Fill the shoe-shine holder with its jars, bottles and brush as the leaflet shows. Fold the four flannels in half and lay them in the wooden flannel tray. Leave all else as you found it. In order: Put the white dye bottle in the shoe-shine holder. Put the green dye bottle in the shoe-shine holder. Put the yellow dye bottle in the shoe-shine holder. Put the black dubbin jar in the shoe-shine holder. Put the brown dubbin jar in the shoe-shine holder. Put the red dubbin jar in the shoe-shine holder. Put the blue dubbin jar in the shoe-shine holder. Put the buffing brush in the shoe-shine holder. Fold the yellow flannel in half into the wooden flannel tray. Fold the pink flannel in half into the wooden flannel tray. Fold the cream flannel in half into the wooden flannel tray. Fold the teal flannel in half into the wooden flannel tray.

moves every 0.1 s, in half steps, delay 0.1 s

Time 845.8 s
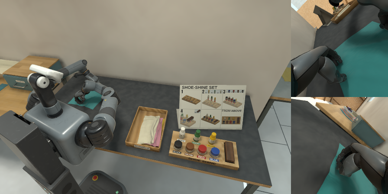C542 R361749518496600501406496534000t519548615i525560621m506561620r487540563e442680448 L379748567503600499406503534038t517484623i526430624m506429624r487460566e323684500

R496498502500504500500t498482509i500505503m500505505r500500504 L510506497t500501500i500505500m500505500
R499500503500504500500t498486508i500503503m500503505 L508504498499504498500m500506500
R497500504500504500500t498490506i500502502m500502504 L505504497499504498500i500504500m500505500
R496500502t499499502i500499501m500497501 L505504497i500505500m500505500
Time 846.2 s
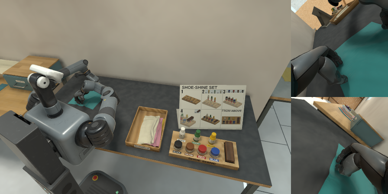C542 R360749519496600501407496537005t518539622i525560624m506561624r487540566e441679448 L381748566503600499407503537039t518489624i525434625m506435625r487460567e325684500

R496502502500502500500t499501501i500496500m500495500 L506502499499502498500m500506500
R499502503t499503500m500495500 Li500504500m500506500
Rt500504500i500496500m500495500 Li500505500m500506500
Rt499505500i500496500m500495500 L502502499500502500500i500505500m500506500
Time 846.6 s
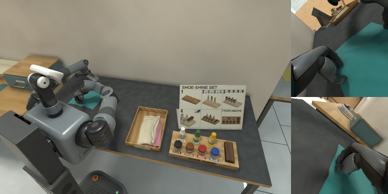C542 R360749519496600501408496539001t517539624i524557624m506556625r487540566e441679448 L382748566503600499408503538033t517489624i525439625m506441625r487460567e325684500

Ri500496500m500495500 Li500505500m500506500
Rt499506500i500495500m500495500 Li500505500m500506500
R499502503t500501499i500495500m500495500 Li500505500m500506500
Ri500495500 Li499505500m500506499
